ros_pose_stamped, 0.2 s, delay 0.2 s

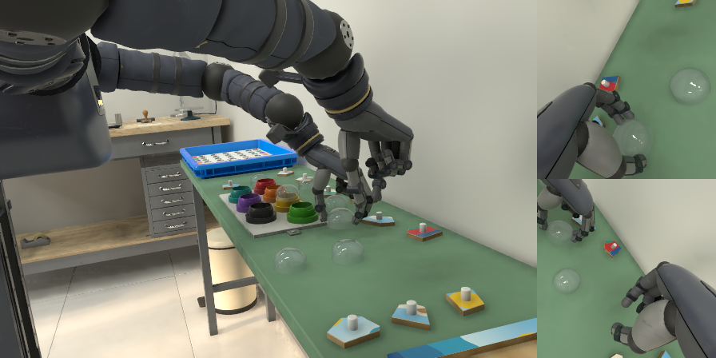R 471 -310 137, 0 0 -100, 91 42 0, 12, tips 15 28 124, 15 66 125, 7 44 74, -10 41 66, -21 39 60. L 525 -111 41, 0 0 -100, -78 62 0, 46, tips 15 -14 125, 24 -74 125, 6 -76 125, -10 -41 57, -22 -41 52. Base. Camera 179 -829 301, 27 94 -22, 95 -30 -8
right_pose: {position: {x: 0.4708, y: -0.3105, z: 0.1372}, orientation: {x: 0.537, y: 0.844, z: -0.002, w: 0.000}}
right_gripper: {position: 0.0122}
right_thumb: {thumb_x: 0.0149, thumb_y: 0.0276, thumb_z: 0.1242}
right_index: {index_x: 0.0150, index_y: 0.0659, index_z: 0.1255}
right_middle: {middle_x: 0.0067, middle_y: 0.0437, middle_z: 0.0743}
right_ring: {ring_x: -0.0100, ring_y: 0.0406, ring_z: 0.0663}
right_little: {little_x: -0.0211, little_y: 0.0389, little_z: 0.0597}
left_pose: {position: {x: 0.5248, y: -0.1115, z: 0.0409}, orientation: {x: -0.436, y: 0.900, z: 0.000, w: 0.000}}
left_gripper: {position: 0.0457}
left_thumb: {thumb_x: 0.0155, thumb_y: -0.0143, thumb_z: 0.1245}
left_index: {index_x: 0.0238, index_y: -0.0744, index_z: 0.1253}
left_middle: {middle_x: 0.0062, middle_y: -0.0757, middle_z: 0.1251}
left_ring: {ring_x: -0.0101, ring_y: -0.0413, ring_z: 0.0569}
left_little: {little_x: -0.0217, little_y: -0.0413, little_z: 0.0516}
base: {forward: 0.0000, left: 0.0000, turn_left: 0.000}

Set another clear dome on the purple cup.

right_pose: {position: {x: 0.4706, y: -0.3100, z: 0.1375}, orientation: {x: 0.537, y: 0.844, z: -0.002, w: 0.000}}
right_gripper: {position: 0.0127}
right_thumb: {thumb_x: 0.0152, thumb_y: 0.0279, thumb_z: 0.1246}
right_index: {index_x: 0.0150, index_y: 0.0660, index_z: 0.1254}
right_middle: {middle_x: 0.0066, middle_y: 0.0437, middle_z: 0.0745}
right_ring: {ring_x: -0.0101, ring_y: 0.0407, ring_z: 0.0665}
right_little: {little_x: -0.0208, little_y: 0.0388, little_z: 0.0596}
left_pose: {position: {x: 0.4954, y: -0.0506, z: 0.0931}, orientation: {x: -0.376, y: 0.927, z: -0.002, w: 0.001}}
left_gripper: {position: 0.0310}
left_thumb: {thumb_x: 0.0161, thumb_y: -0.0267, thumb_z: 0.1235}
left_index: {index_x: 0.0236, index_y: -0.0684, index_z: 0.1245}
left_middle: {middle_x: 0.0061, middle_y: -0.0695, middle_z: 0.1236}
left_ring: {ring_x: -0.0103, ring_y: -0.0425, ring_z: 0.0558}
left_little: {little_x: -0.0214, little_y: -0.0411, little_z: 0.0517}
